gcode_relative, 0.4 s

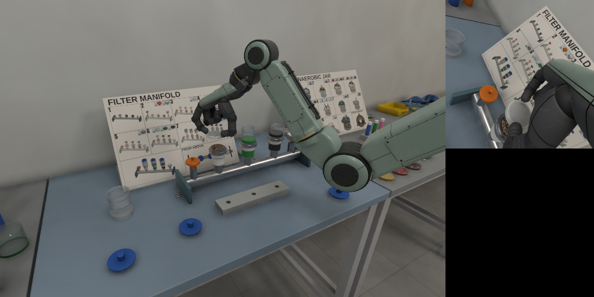R 727 68 176, 1 0 -100, 99 17 1, 26, tips 23 25 130, 23 85 131, 8 54 76, -14 52 68. Camera 293 628 473, 53 -73 -43, -81 -58 0

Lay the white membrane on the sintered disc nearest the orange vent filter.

G91 G1 X-1.9 Y-9.8 Z3.4 A0.0 B0.0 C0.0 S10.5
